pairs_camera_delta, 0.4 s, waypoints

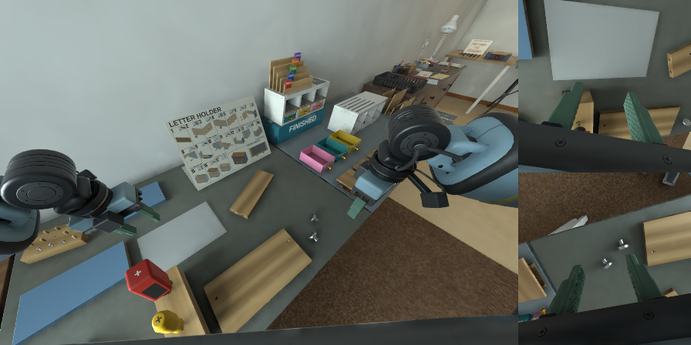R 249 83 424, 0 71 71, -81 41 -41, 52. L -288 127 430, 19 57 80, 85 -50 15, 52. Base. Head -3 45. Camera 1344, 0 -71 -70

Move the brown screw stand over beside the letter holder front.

R: position x=+0 y=+0 z=+0 rotation rx=-0.1 ry=+0.0 rz=+0.0 | L: position x=-116 y=+15 z=+34 rotation rx=+0.3 ry=+16.3 rz=+23.1 grip=+58
